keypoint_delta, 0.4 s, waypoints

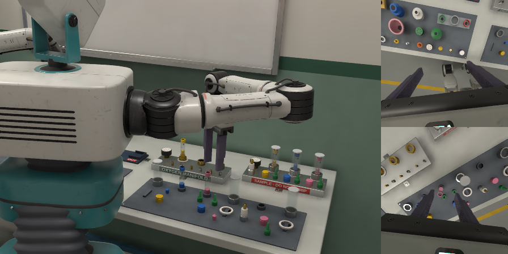R 88 546 1191, 0 100 1, 48 1 -88, 58. L -405 428 1228, 0 100 0, 100 0 -9, 128. Base. Camera 1435, 1 34 94, 100 -3 0

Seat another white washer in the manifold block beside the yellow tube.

R532540424517500506483500492 L500500500500500500500500500 B500500500
